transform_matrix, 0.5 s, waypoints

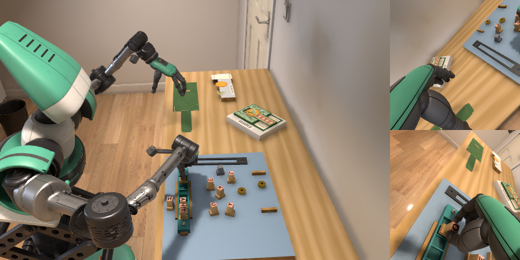R 481 5 77, -1 1 -100, 2 100 1, 5, tips 15 34 124, 16 63 125, 6 45 63, -10 43 56, -22 41 51. L 435 316 231, 1 0 -100, -97 25 0, 96, tips 15 12 123, 21 -106 124, 4 -106 125, -13 -107 122, -28 -104 102. Base. Camera 511 -934 899, 2 83 -56, 100 -4 -3
right matrix: -1.000 0.016 -0.014 0.481 0.016 1.000 0.006 0.005 0.014 0.006 -1.000 0.077; gripper: 0.005; thumb: 0.015 0.034 0.124; index: 0.016 0.063 0.125; middle: 0.006 0.045 0.063; ring: -0.010 0.043 0.056; little: -0.022 0.041 0.051
left matrix: -0.252 -0.968 0.005 0.435 -0.968 0.252 0.004 0.316 -0.005 -0.004 -1.000 0.231; gripper: 0.096; thumb: 0.015 0.012 0.123; index: 0.021 -0.106 0.124; middle: 0.004 -0.106 0.125; ring: -0.013 -0.107 0.122; little: -0.028 -0.104 0.102
base: 0.000 0.000 0.000

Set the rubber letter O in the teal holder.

right matrix: -1.000 0.024 -0.014 0.480 0.024 1.000 0.006 0.005 0.014 0.006 -1.000 0.068; gripper: 0.000; thumb: 0.016 0.042 0.121; index: 0.017 0.055 0.122; middle: 0.006 0.044 0.063; ring: -0.010 0.042 0.056; little: -0.021 0.041 0.051
